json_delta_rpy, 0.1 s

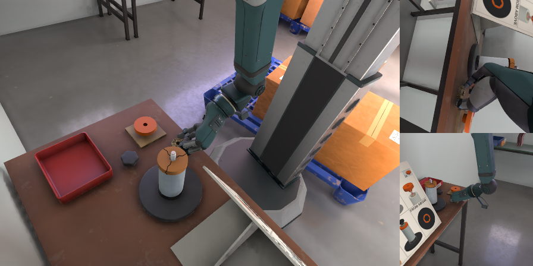R 520 1 812, 54 -50 -68, 69 72 2, 19, tips 14 22 124, 15 68 126, 6 44 66. Camera 749 328 1329, -43 -49 -76, -83 55 12

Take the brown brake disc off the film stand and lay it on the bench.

{"arm": {"position": {"x": 0.3, "y": -0.1, "z": 1.5}, "grip": 0.25, "thumb": {"thumb_x": -0.1, "thumb_y": -2.4, "thumb_z": 0.1}, "index": {"index_x": -0.1, "index_y": 2.8, "index_z": 0.1}}}
